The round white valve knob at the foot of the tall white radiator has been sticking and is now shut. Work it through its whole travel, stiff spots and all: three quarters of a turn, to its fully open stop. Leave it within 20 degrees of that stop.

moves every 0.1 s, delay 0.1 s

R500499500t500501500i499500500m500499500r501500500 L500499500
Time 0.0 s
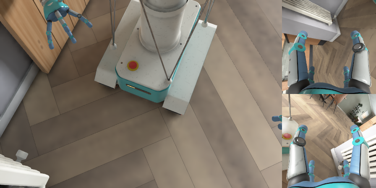C571 R441706375551530419414507449126t500427623i572500623m500572623r428500623e445652472 L594683282410539481498539592126t500573623i573500623m500427623r427500623e647628356

R496501495498501503500t500509500i491500500m500491500r509500500
R491504487495504507500t500512500i488500500m500488500r512500500
R484508479492506511500t500511500i489500500m500489500r511500500
R478511472489508516500t500508499i490500499m500490499r510500499
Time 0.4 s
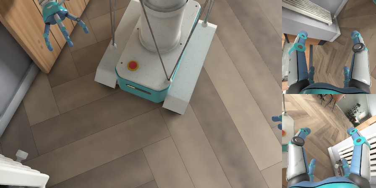C571 R438708371546529416412498452112t500437624i563500624m500563624r437500624e446654470 L594683282410539481498539592126t500573623i573500623m500427623r427500623e647628356

R474513465488510520500t500506500i490500500m500490500r510500500
R471515461489512523500t500505500i489500500m500489500r511500500
R469515459490514525500t500506500i495500500m500495500r505500500
R469515459492515526500t500507500i496500500m500496500r504500500
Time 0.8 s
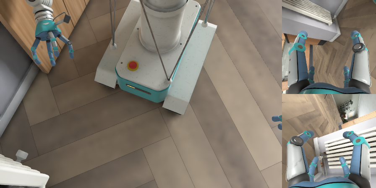C571 R424715353520523405413459472091t500446623i550500623m500550623r450500623e452664452 L594683282410539481498539592126t500573623i573500623m500427623r427500623e647628356

R469515458495515527500t500508500i496500500m500496500r504500500
R469516458498515528500t500501500i491500499m500491499r509500499
R469516458501515527500t500512499i474500496m500474496r526500496
R469517459505514527500t500501500i499500500m500499500r501500500
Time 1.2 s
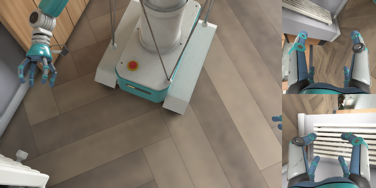C571 R410722334489521403433426491075t500453623i541500623m500541623r459500623e456668429 L594683282410539481498539592126t500573623i573500623m500427623r427500623e647628356

R469518459509512526500t500510499i490500499m500490499r510500499
R470519459513510525500t500496500i513500501m500513501r488500501
R473518462515507521500t500497500
R477517468515504517500
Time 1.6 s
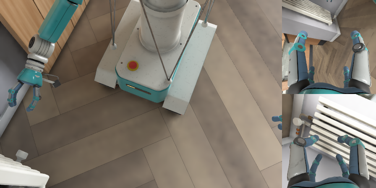C571 R396730316467528410462409485073t500455623i542500623m500542623r459500623e451667404 L594683282410539481498539592126t500573623i573500623m500427623r427500623e647628356

R481514475514501512500i505500500m500505500r495500500
R486510481512500508500
R492506489508499505500
R497501496
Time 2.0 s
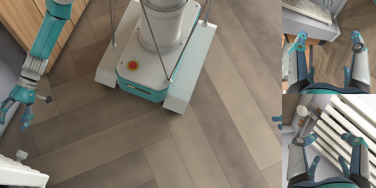C571 R390736308462538416475408470080t500454623i547500623m500547623r454500623e441663392 L594683282410539481498539592126t500573623i573500623m500427623r427500623e647628356

hold
hold
hold
hold
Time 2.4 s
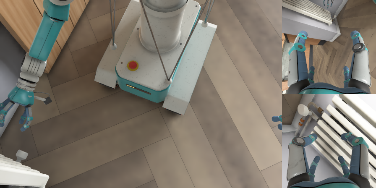C571 R389736308462538416475408469080t500454623i547500623m500547623r454500623e441663392 L594683282410539481498539592126t500573623i573500623m500427623r427500623e647628356

hold
R500497501
hold
hold
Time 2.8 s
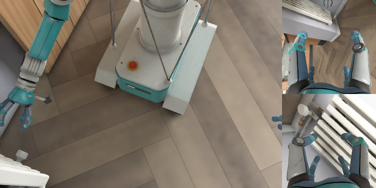C571 R389735308462538416475408469080t500454623i547500623m500547623r454500623e442663392 L594683282410539481498539592126t500573623i573500623m500427623r427500623e647628356

hold
R501500500e500502500 L500500501
R501505501e501506499 L500505501e503499496
R501512502e503512498 L500511501e504500493
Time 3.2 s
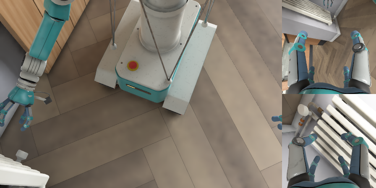C571 R390737308462538416475408469080t500454623i547500623m500547623r454500623e442664392 L594685282410539481498540592126t500573623i573500623m500427623r427500623e647628355

R501517501e505519498 L501516501e504506493
R500521501e504522497 L500521501501500500500e503511493
R500525501501500500500e500522494 L500525500e501514492
R500526500e497520494 L500525500e500515492
